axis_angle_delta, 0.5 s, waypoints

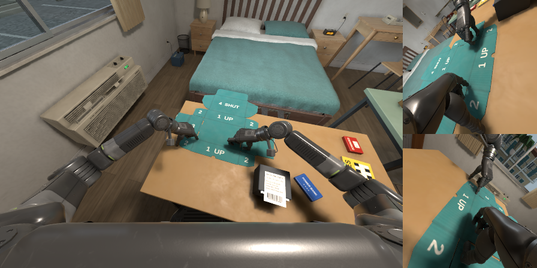R 410 -185 810, 3 10 -99, 32 94 11, 27, tips 16 18 107, 16 76 108, 6 44 75, -10 40 66, -21 39 59. L 441 69 816, -1 2 -100, -37 93 2, 69, tips 15 12 123, 14 -100 125, 6 -44 75, -10 -40 66, -21 -39 60. Base. Head 0 54. Camera 72 -1 1410, 57 0 -82, 0 -100 0

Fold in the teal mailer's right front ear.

right position: 0.0 -0.1 0.0; gripper: 2.8; thumb: 0.0 -0.1 -0.1; index: 0.0 0.0 0.0; middle: 0.0 0.0 0.0; ring: 0.0 0.0 -0.1; little: 0.1 0.0 0.0
left position: -3.0 5.3 -0.3; rotation: 0.05 0.05 1.00 11.1; gripper: 5.4; thumb: 0.0 0.0 0.1; index: 0.2 0.7 0.1; middle: 0.0 0.0 0.0; ring: 0.0 0.0 0.0; little: 0.1 0.0 0.0
base: 0.0 0.1 0.0
